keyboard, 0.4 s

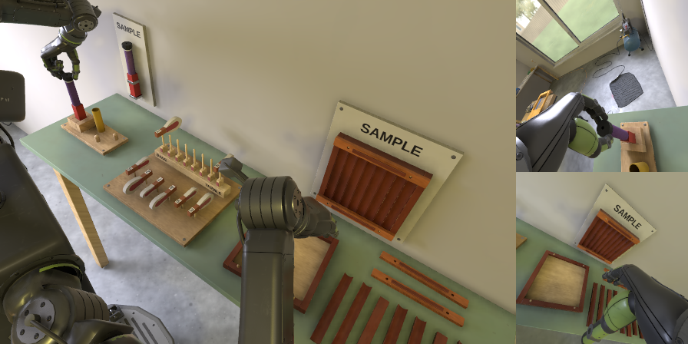R 113 514 353, 1 100 0, 74 0 67, 96, tips 15 -12 123, 21 106 124, 4 106 125, -13 107 122, -28 104 102. L -529 570 948, 0 100 -1, 99 0 -13, 25, tips 16 -27 124, 24 -67 124, 6 -67 125, -10 -40 64, -21 -39 58. Base. Camera 772, 6 70 71, 100 -9 0

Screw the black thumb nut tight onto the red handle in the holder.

L> d2 r1 s3 e42 l1 x16 thumb -1 0 0 index 0 2 0 middle 0 2 0 ring 0 0 -3 little 0 -1 -1
